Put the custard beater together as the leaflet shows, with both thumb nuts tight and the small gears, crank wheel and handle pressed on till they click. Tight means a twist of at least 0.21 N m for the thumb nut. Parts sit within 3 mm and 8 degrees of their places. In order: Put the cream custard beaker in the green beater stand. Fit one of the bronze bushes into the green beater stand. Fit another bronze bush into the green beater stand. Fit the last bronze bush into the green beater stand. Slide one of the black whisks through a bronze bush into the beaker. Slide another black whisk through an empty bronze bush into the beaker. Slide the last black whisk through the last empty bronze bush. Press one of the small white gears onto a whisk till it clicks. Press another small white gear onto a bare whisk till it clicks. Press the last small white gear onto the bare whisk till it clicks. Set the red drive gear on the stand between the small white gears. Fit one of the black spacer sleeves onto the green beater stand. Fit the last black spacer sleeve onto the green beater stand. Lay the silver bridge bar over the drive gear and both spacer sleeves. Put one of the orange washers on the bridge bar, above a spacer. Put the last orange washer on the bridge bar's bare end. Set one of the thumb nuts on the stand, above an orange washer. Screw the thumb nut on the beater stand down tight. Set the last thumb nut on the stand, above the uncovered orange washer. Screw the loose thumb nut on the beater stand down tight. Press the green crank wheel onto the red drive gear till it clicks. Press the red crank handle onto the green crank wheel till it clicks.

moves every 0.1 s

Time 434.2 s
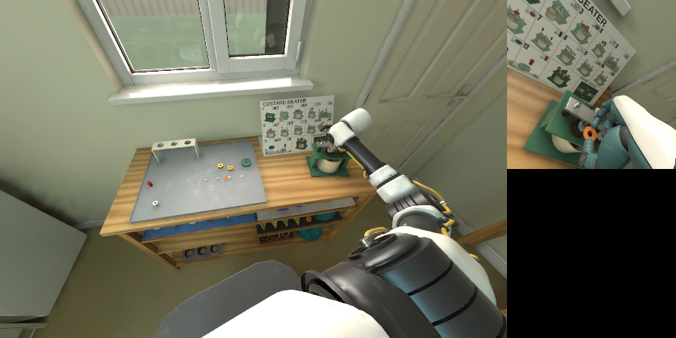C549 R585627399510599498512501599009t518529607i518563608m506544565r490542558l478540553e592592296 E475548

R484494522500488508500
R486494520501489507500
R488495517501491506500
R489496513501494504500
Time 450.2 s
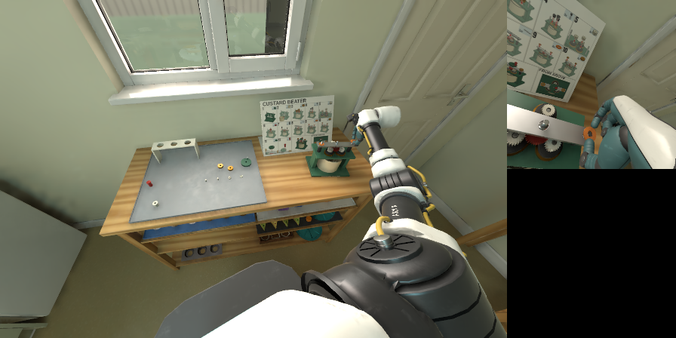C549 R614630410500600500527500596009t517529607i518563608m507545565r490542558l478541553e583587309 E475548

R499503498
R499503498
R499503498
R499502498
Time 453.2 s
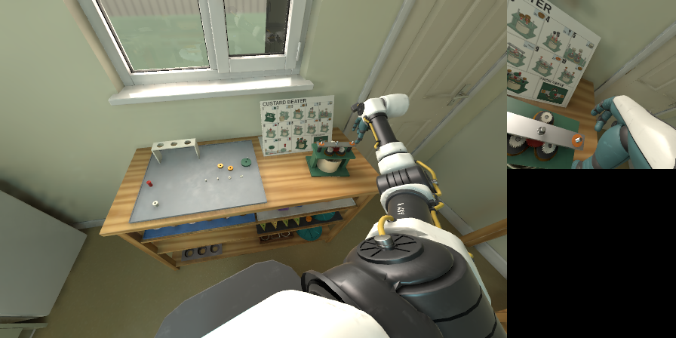C549 R613619409500600500524500597079t517496625i520601625m504580623r490540566l478539559e586583309 E475548

Rt498488499i505506500m503538508
Rt499495498i502503499
hold
hold
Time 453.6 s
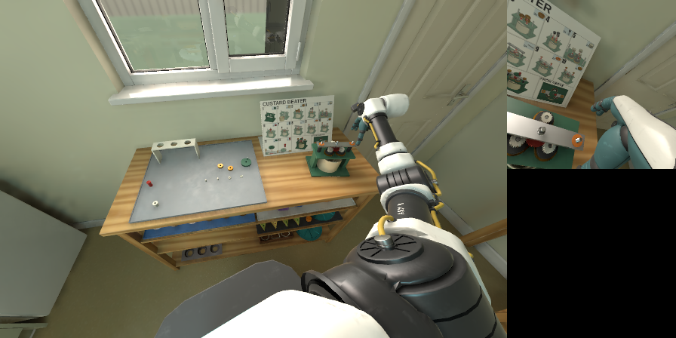C549 R613619409500600500524500597096t516488623i523605624m506606626r490540566l478539559e586583309 E475548

R478494497500497500500t500505502i500497501m500497500
R457491496500495500500t499519502i500484502m500489500
R446497495500494500500t500517501i500484501
R446505495500494500500t500511500i500488500m500489500
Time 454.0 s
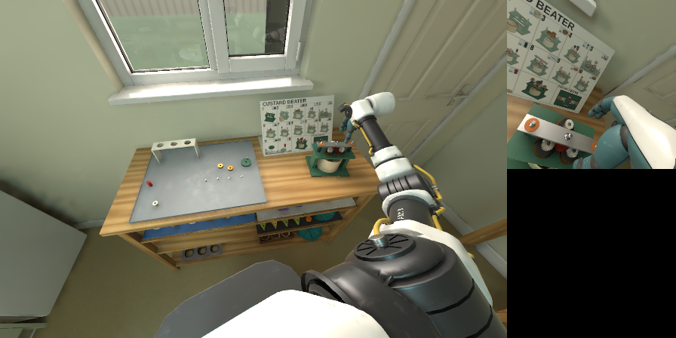C549 R596618408500600500518500598073t515505625i523590626m506596626r490540566l478539559e587586306 E475548

R445512496500494500500t500508499i500491499m500489499
R445513497500494500500t500513500i500489500m500489500
R446513496499494501500i500488500m500488500
R446511496500494501500t500505500i500495500m500489500
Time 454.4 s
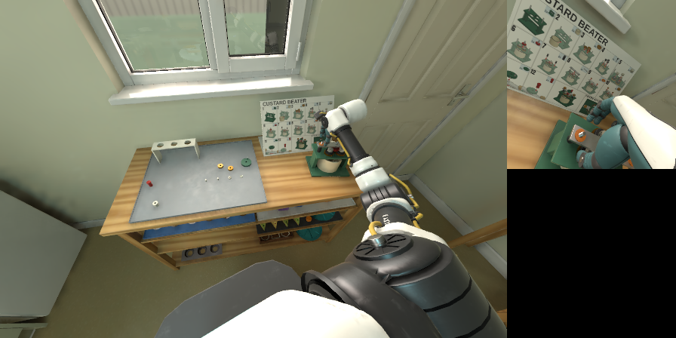C549 R574624407500600500509500600047t515517625i523577625m506581625r490540566l478539559e580596305 E475548

R445512496500494500500t500502500i500496500m500495500
R446512496500494500500t500498500i500499500m500499500
R446513496500493500500t500504500i500497500m500499500r500500499l500500499
R447512496500494500500t500502500i500499500m500498500r500499500l501500500
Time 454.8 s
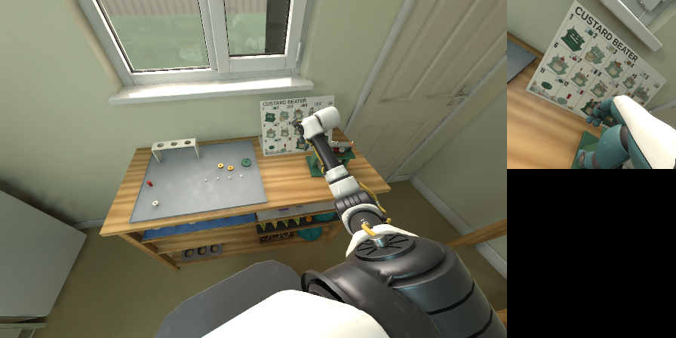C549 R552630406500600500500500600043t515518625i523575625m506577625r490540565l478539559e566606306 E475548

R446512496500494500500t500504500i500498500m500497500r500500499
R446512496500494500500t500499500i500501500r500500501
R446513496500494500500t500499500
R446513496500494500500
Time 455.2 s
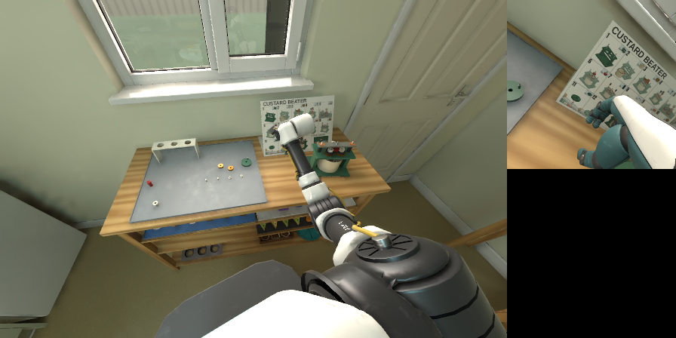C549 R530636405500600500492500600042t515518625i523575625m506575625r490540566l479539559e548613306 E475548

R446512496500494500500
R447512496500494500500
R447512496500494500500
R446512496500494500500
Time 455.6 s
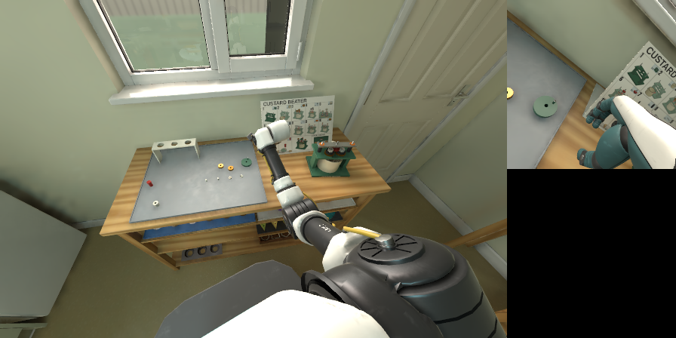C549 R507641404500600500483501598042t515518625i523576625m506575625r490540566l479539559e530616305 E475548

R447511496500494500500
R447512496500494501500
R447512496501494501500
R447513495501494500500
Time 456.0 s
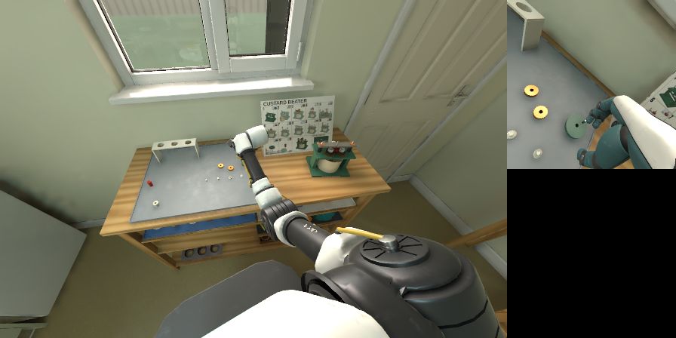C549 R485647402500600500474500597042t515518625i523576625m506575625r490540566l479539559e514614304 E475548

R449511496501494500500
R454511496500495500500
R461511497500495500500
R469513497500496500500
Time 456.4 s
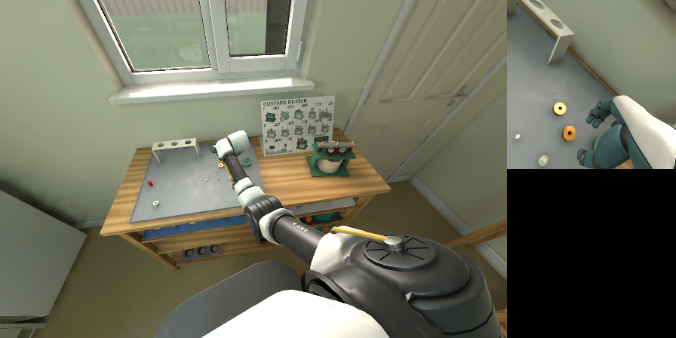C549 R468653401501600499467501594042t515518625i523576625m506575625r490540566l479539559e503610304 E475548

R483513498
R493513498501499501500
R499508498
hold
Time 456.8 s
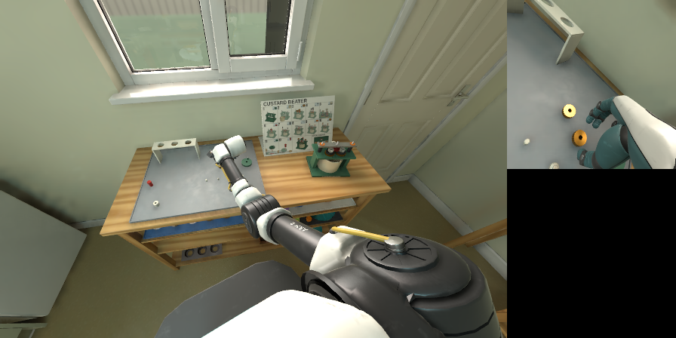C549 R465658401500600500465500594042t515518625i523576625m506575625r490540566l479539559e501609304 E475548

R500498499500500500500
hold
hold
R499505499
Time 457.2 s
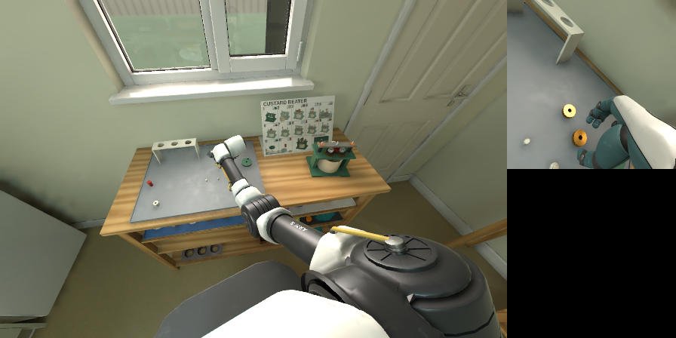C549 R464658401500600500465500594042t515518625i523576625m506575625r490540566l479539559e501608304 E475548

R498511500
R498514500
R499513500
R500511499
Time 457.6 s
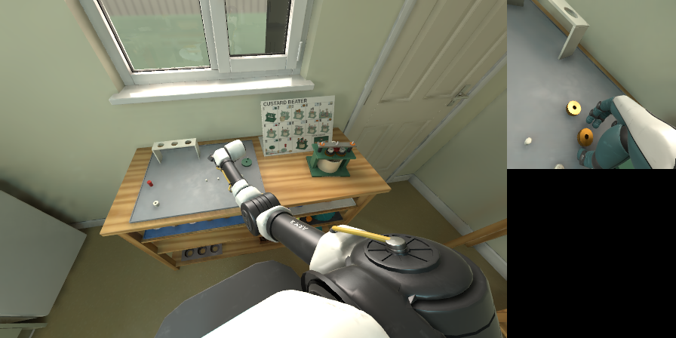C549 R464664402500600499465501594042t515518625i523576625m506575625r490540566l479539559e501607305 E475548

R500508498
R499503498
hold
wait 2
Rt500505500i500495500m500495500
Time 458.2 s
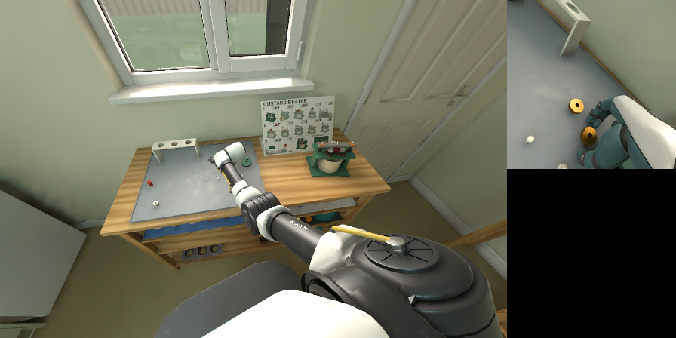C549 R464666402500600500465500594042t515518625i523576625m506575625r490540566l479539559e501607305 E475548

hold
Rt500505500i500495500m500495500
Rt500505500i500495500m500495500
Rt500505500i500495500m500495500
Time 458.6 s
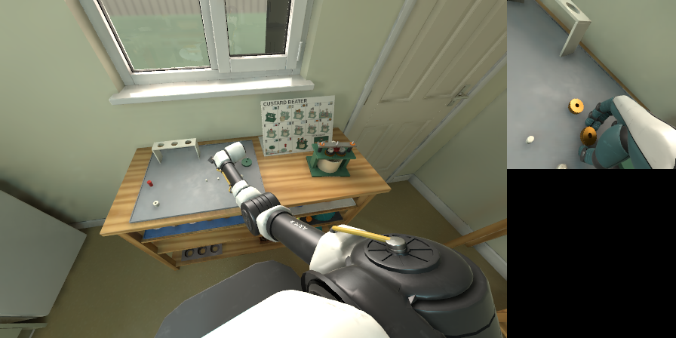C549 R464666402500600500465500594030t515524625i523569625m506569625r490540566l479539559e501607305 E475548

Rt500505500i500495500m500495500
Rt500505500i500495500m500495500
Rt500500499i500495500m500500499
Rt500504499i500499500m500498499
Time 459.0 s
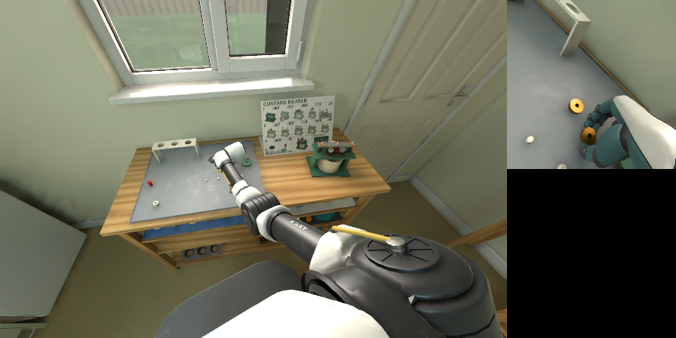C549 R464666402500600500465500594024t515526625i524565626m506566626r490540566l479539559e501607305 E475548

Rt500509498i500498499m500496498r500500498l500500499
Rt501511498r500500497l500500497
Ri499497499
Ri499496499m500495499r500500497l501500497
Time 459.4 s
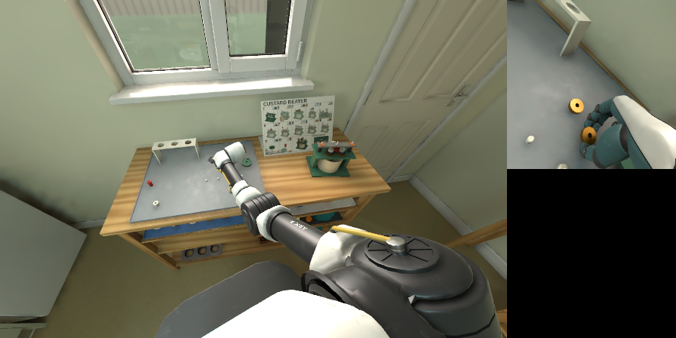C549 R464666401500600500465500594023t515527624i524565626m506565625r490540564l479539557e501607305 E475548

Rr500500497
R500498499l501501498
Ri500495499r500500497l500501498
Rt500510498l500500498
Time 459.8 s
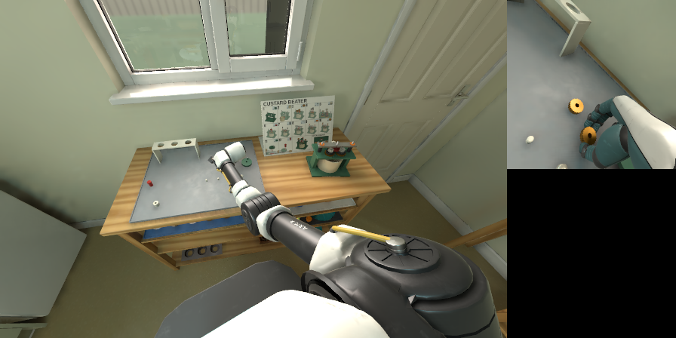C549 R464666402500600500465500594022t516527625i524565625m507565626r490540561l479540554e501607305 E475548

Rr500501497l500500498
Rl500501498
hold
R500499499r500501498l500501499
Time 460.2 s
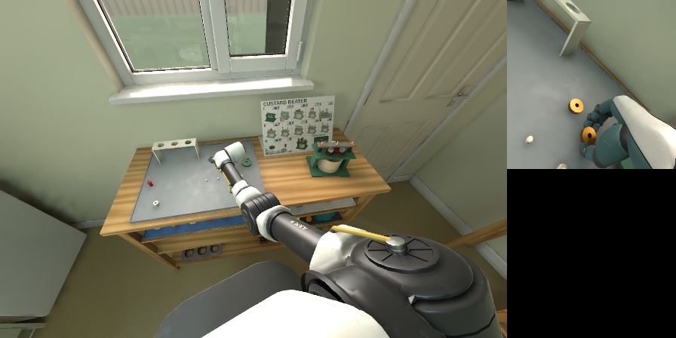C549 R464666402500600500465500594022t515527625i524565626m507565626r490541558l478541552e501607305 E475548

hold
hold
R500489499t501510497r499501499l500501499
R502480498
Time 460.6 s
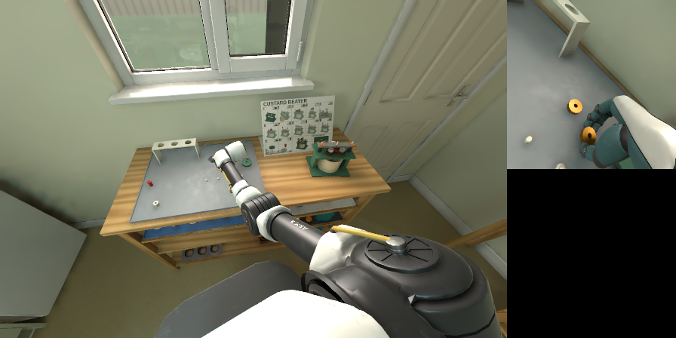C549 R464664402500600500466500594022t515528624i524565626m507565626r490542556l478542551e501607305 E475548

R513473499
R527473499
R541475501500501500500m499494498r500501500
R550477502500502500500t501511497i498494498
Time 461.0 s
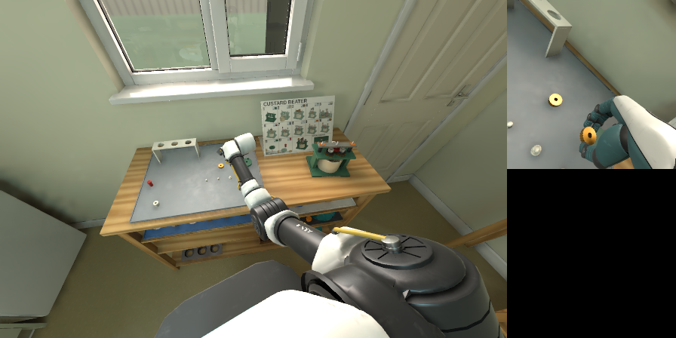C549 R477654402500600500466500594022t516528624i524565626m506565626r490543556l478542551e507612303 E475548

R553478503t501512497m500493497
R554477502
R552478502499501500500t500510498i500495499m500495498
R553477502500502499500
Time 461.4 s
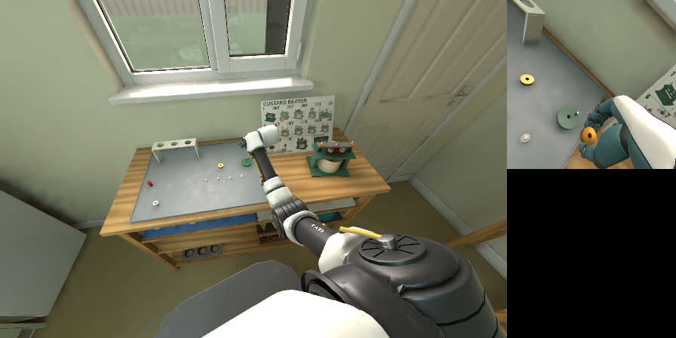C549 R499646404500600500468500595022t516527624i524564625m506565625r490543556l478542551e522615305 E475548

R552478502500502499500t500511497
R553478502
R552478502499501500500
R553477502500502500500
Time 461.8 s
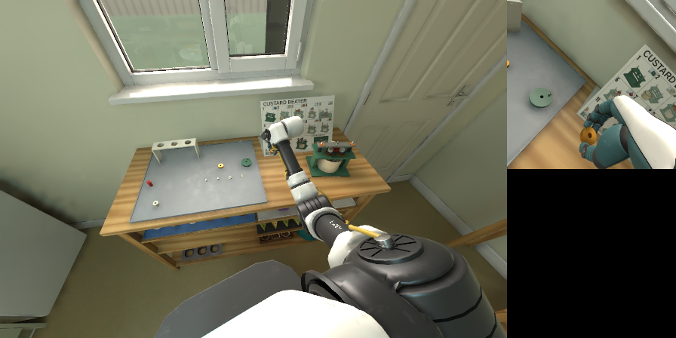C549 R521637405500600500470500595022t516528624i524564626m506565625r490543556l478542551e540614307 E475548

R553477501
R553478501500501500500
R552477502500501500500
R553477502500502500500
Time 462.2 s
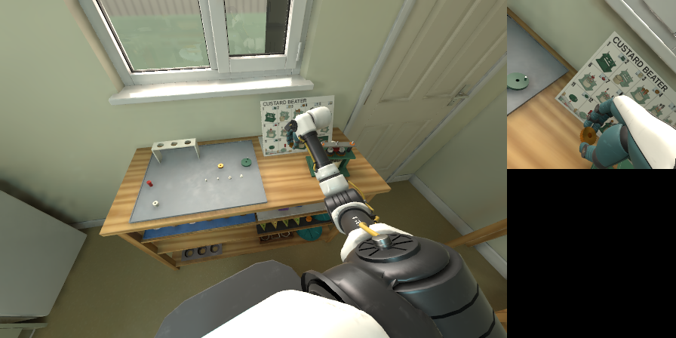C549 R543629406500600500472500596022t516528624i524564626m506565625r490543556l478542551e560607308 E475548

R553478502
R552478502500501500500
R550478501500501500500
R547480501500502500500
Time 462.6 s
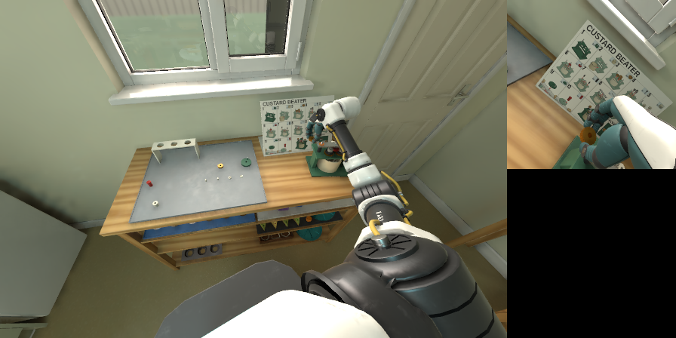C549 R565621408500600500474500596022t516528624i524564626m506565625r490543556l478542551e576597308 E475548

R541484501
R532491501
R519501500
R507509499
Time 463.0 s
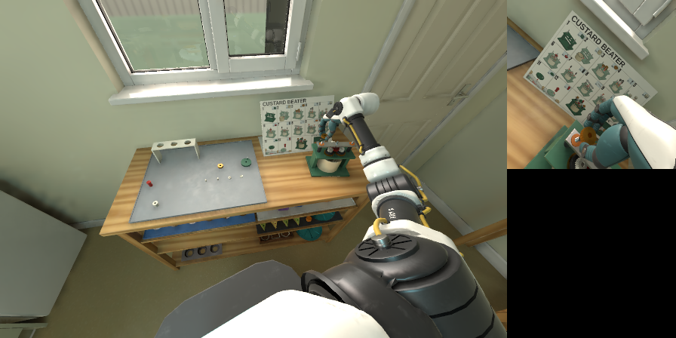C549 R576619409500600500475500597022t516528624i524564626m506565625r490543556l478542551e582590308 E475548

R500508498
Rt500510498i498494498
hold
hold
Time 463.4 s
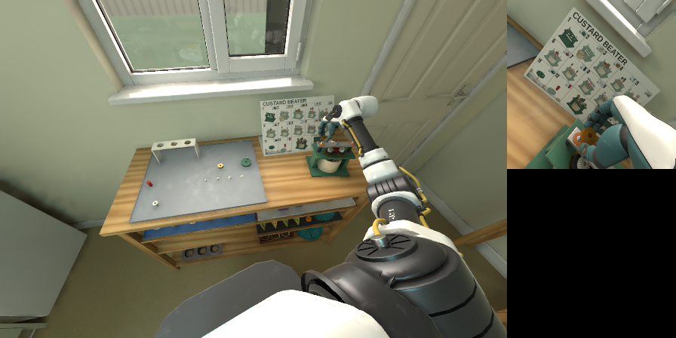C549 R577621408500600500475500597022t515527624i523564625m506565625r490543556l478542551e582591307 E475548

Rt500509498i500496499m500496499
R499499499
R498500499
R498501500501500499500i499496499
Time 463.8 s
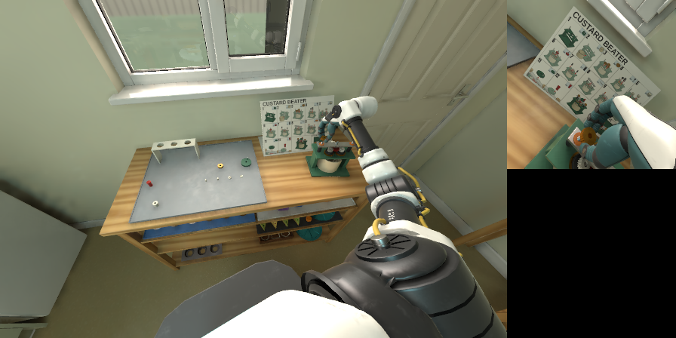C549 R576622409500600500475500597022t515527624i524564625m506565626r490543556l478542551e582591307 E475548

R498502499
R498503499501500499500
R498503499
R499503499
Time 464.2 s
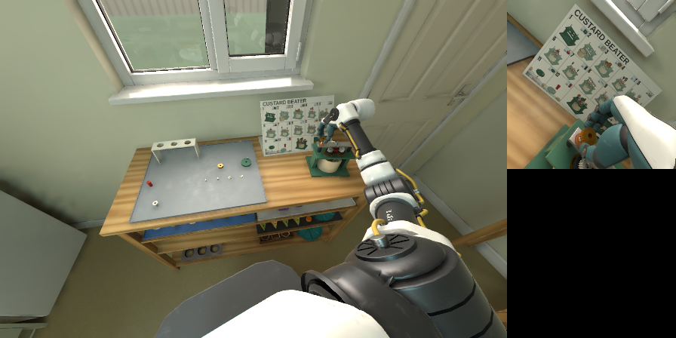C549 R576624409501600501475500597022t515527624i523564625m506565626r490543556l478542551e581592307 E475548

R499503498
R499503498
R499503498
R499503498
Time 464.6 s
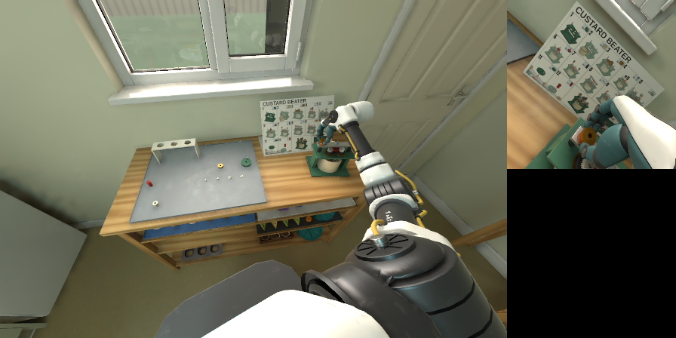C549 R576626409501600501475500597022t515527624i523564625m506565626r490543556l478542551e581593306 E475548

R499502499
R499501499
R499500499
hold
Rt501510498
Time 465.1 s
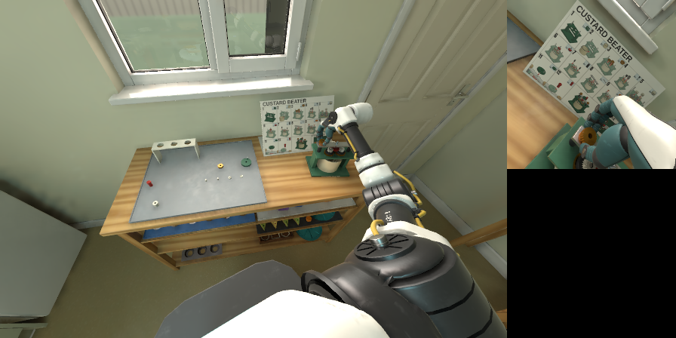C549 R576627409501600501475499597022t515527624i523564625m506564625r490543556l478542551e581593307 E475548

Rt502512497i499495498m500495498
Rt502513497i499494498m500494498
Rt501506499i500497499m500497499
Rt499500500i500500501m500500501
Rt500498500i500503500m500503500
Rt500496500i500505500m500505500
Rt500492500i500510500m500510500r500499502l500499501
Ri500508500m500508500r501497503l501497503
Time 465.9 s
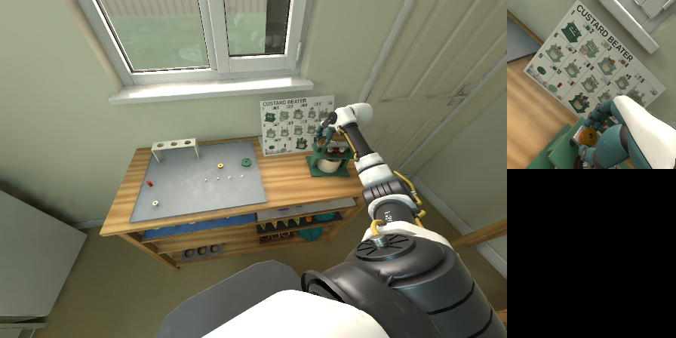C549 R576627409501600501475500597032t515522625i524569625m506570626r490543556l478542551e581593306 E475548

Rt500497500r500499505l500499504
Rr500499504l501499503
Rl501499506
Rm500499500r500500502
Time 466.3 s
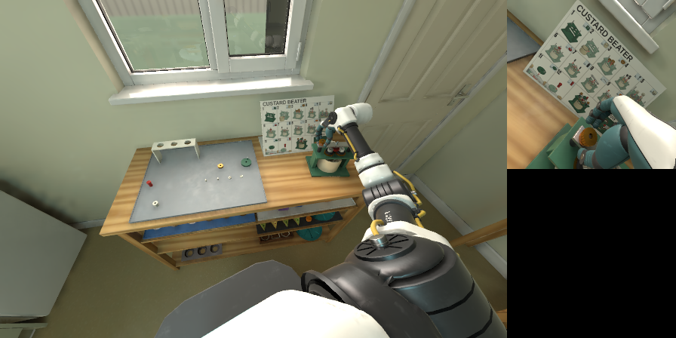C549 R576627409501600501475500597040t515519625i523574625m506575626r490541561l479539556e581593306 E475548

Rr500500502
Rr500500502
Rr500500502
Rr500500502
Rr500500502
R499498499
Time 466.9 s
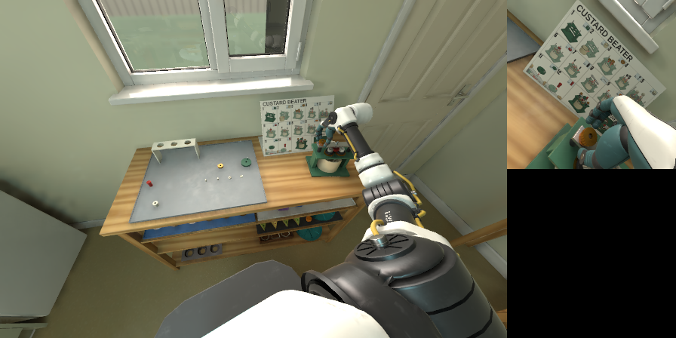C549 R576627409501600501475500597040t515519625i523574625m506574626r490541565l479539559e581593306 E475548

R497500503
R493501507499500501500
R491501508
R492499507
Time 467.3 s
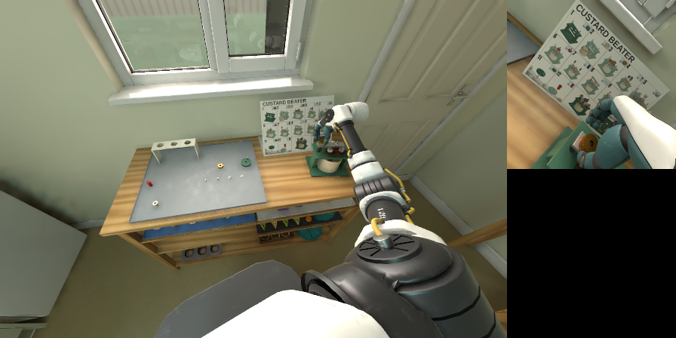C549 R574628412500600500475500597045t514514625i523574625m506574626r490541566l479539559e576594310 E475548

R493499505
R494498505t502508499
R494498505t501510499
R495498506t501512499
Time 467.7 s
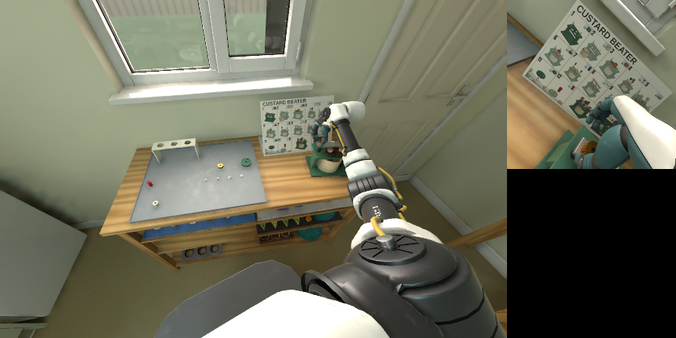C549 R572628414500600499475501597048t517511625i523574625m506574626r490541566l479539559e572594313 E475548

R496497506t500514498
R497497507t498515498
R500498507t496514498
R502498506t494511498
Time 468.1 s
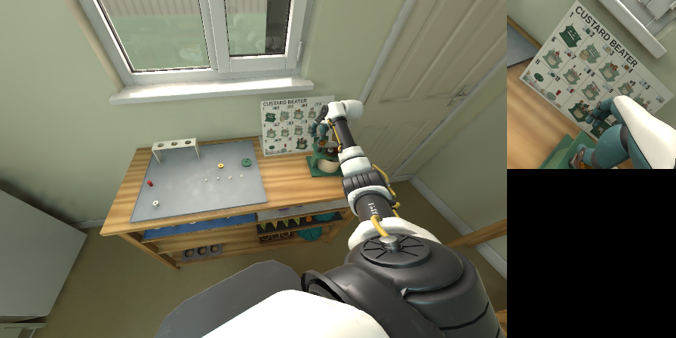C549 R571628417500600500475500597034t519525623i523574625m506574626r490541566l479539559e569594315 E475548

R503498504t494505499
R503498503t494502500
R505498502t494498501
R505498502t494495501
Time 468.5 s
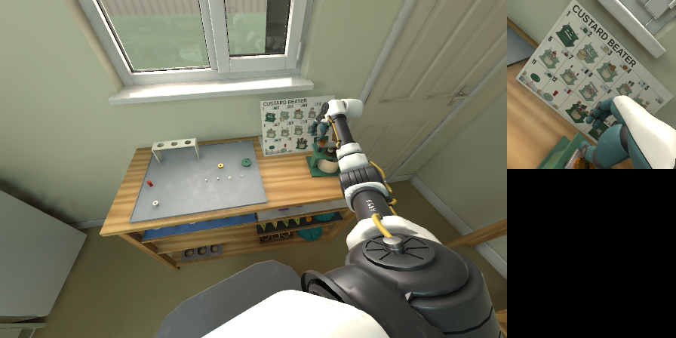C549 R572628419500600500475500597030t516529623i523574625m506574626r490541566l479539559e567592317 E475548

R506498501500500500500t495493501
R507498499t495491501
R508498498t496490501
R508499497t496488501
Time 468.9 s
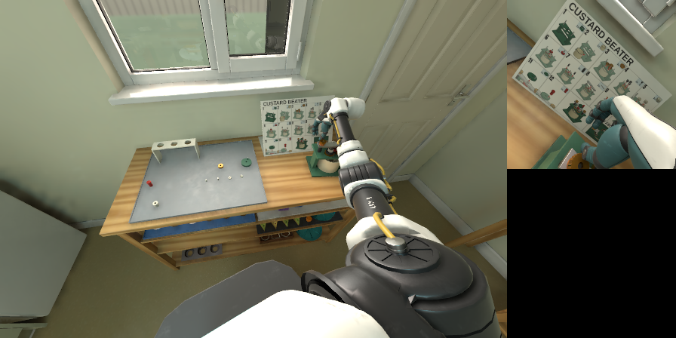C549 R575628419500600500475500597032t513527623i523574625m506574626r490541566l479539559e566590318 E475548

R507499495t497487501
R507499494t498486501
R506499492t500485501
R504499492t502485501
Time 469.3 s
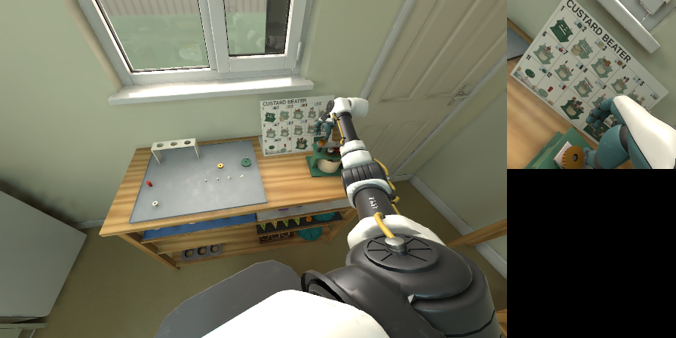C549 R577628418500600500475500597039t509520624i523574625m506574626r490541566l479539559e568589318 E475548

R502499491t505487501
R501499491t506491501
R500499491t507495501
R499498492t507500500
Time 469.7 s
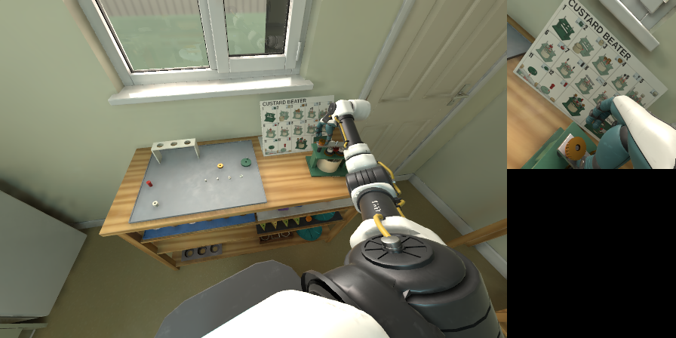C549 R578628416500600500475500597050t512509625i523574625m506574626r490541566l479539559e571591316 E475548

R498498493t507503500
R498498493t506505500
R496498493t506506500
R495498493t506507500
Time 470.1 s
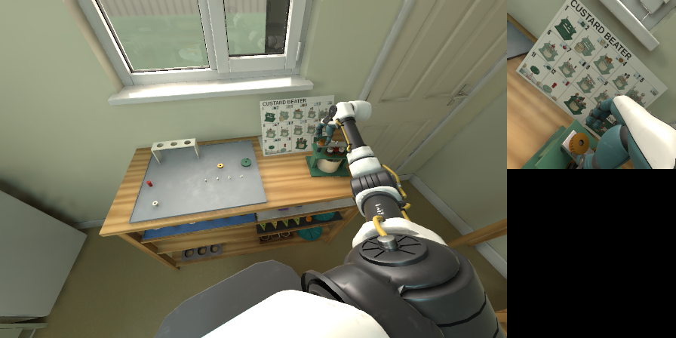C549 R578628414500600500475500597046t514513624i523574625m506574626r490541566l479539559e573592313 E475548

R494497494t506507500
R493497495t506508500
R492498496t505509500
R492498497t505509500
